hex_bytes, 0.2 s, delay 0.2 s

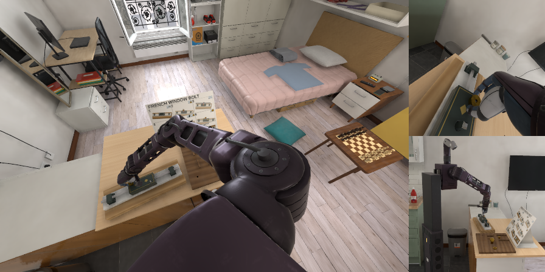R -369 699 197, 1 100 0, -97 1 -26, 12, tips 14 22 104, 14 57 105, 5 37 53, -8 35 48, -18 34 43. Base. Head -48 55. Camera 809, 0 82 57, 100 0 0

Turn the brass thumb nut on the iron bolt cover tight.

8007F78077FE7FF672D94800800800800800800800800800800800800800800800800800800800800
